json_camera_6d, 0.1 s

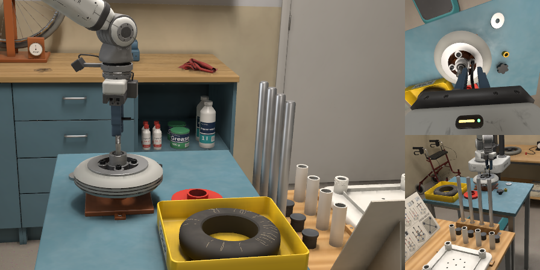R -194 -14 1243, -4 95 30, 0 -30 95, 22. Base. Camera 534, 4 -95 -30
{"arm": {"position": [-0.194, -0.014, 1.243], "rotation": [-0.999, -0.036, -0.010, 0.001, -0.302, 0.953], "gripper": 0.022}, "base": [0.000, 0.000, 0.000]}

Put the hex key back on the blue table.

{"arm": {"position": [-0.193, -0.043, 1.233], "rotation": [-0.999, -0.034, -0.001, 0.010, -0.306, 0.952], "gripper": 0.022}, "base": [0.000, 0.000, 0.000]}
